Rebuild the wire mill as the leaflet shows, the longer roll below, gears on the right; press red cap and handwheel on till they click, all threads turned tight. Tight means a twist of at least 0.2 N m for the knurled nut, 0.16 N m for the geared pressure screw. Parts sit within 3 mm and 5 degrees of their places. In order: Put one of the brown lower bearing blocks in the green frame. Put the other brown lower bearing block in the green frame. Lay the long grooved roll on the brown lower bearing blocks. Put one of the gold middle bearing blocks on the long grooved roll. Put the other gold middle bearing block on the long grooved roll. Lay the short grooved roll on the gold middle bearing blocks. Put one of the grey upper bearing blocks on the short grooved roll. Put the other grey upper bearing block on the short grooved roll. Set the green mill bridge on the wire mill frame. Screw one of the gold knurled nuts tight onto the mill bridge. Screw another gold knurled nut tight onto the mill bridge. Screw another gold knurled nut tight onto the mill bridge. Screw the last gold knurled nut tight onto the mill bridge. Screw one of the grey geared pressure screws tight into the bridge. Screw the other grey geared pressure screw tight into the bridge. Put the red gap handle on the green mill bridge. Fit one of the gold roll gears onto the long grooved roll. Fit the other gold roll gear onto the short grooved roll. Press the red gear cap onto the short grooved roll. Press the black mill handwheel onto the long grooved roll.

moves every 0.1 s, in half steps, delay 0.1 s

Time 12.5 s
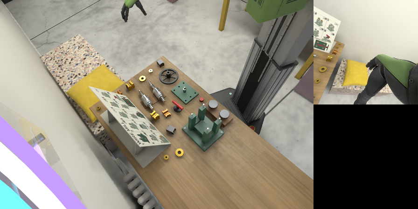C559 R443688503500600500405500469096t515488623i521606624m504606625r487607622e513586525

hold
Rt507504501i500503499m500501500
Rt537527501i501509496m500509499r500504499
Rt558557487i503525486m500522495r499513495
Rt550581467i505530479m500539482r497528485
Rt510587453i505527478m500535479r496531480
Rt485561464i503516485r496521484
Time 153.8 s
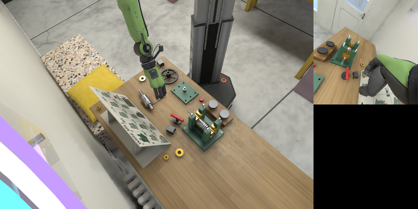C559 R473707389498600498539499408039t515519624i521574625m504573625r487574622e453603457

R505498497
hold
hold
hold
hold
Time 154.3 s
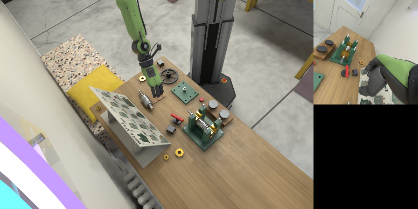C559 R473706389497600499538500408039t515519624i521574625m504573625r487574622e452603457

R491504508494508497500t500494500i500507500m500507500r501507500
R483512514490516494500t500492500i500509500m500509500r501509500
R474520527483526491500i500507500
R468524532478532490500
R466528533477538488500
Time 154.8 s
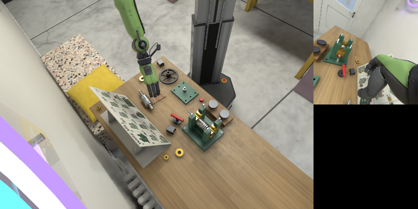C559 R468710392501599489524489404055t515512624i521582625m504582625r488583622e446609466

R469530530478540490500
R474534527482542492500
R476538523485544495500
R474540520488546495500
R475544517491546496500
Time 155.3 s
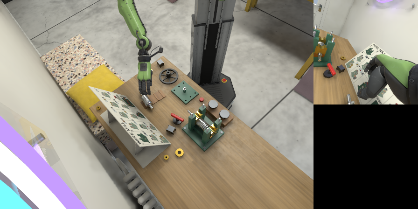C559 R460720399500596470480471406056t515512624i521582625m504582625r488583622e440645497

R479546512496548498500
R483546510502548499500
R487546505508548498500
R485546502512546497500
R485544502517544497500
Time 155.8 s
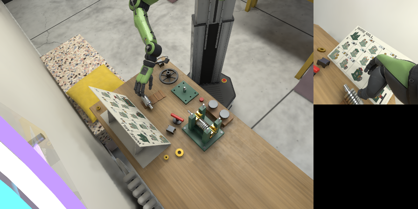C559 R455731402491596474445473421056t515512624i521582625m504582625r488583622e452671505

R481540504521542497500
R484538505525542495500
R487536505527538494500
R493526504522528494500
R498514504514518496500
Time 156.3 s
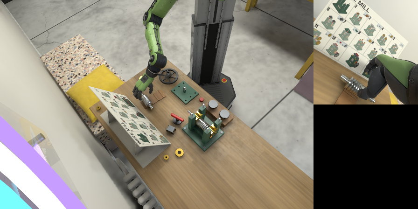C559 R451742404490599499418491443056t515512624i521582625m504582625r488583622e468689495

R499506503508508498500
hold
hold
hold
hold
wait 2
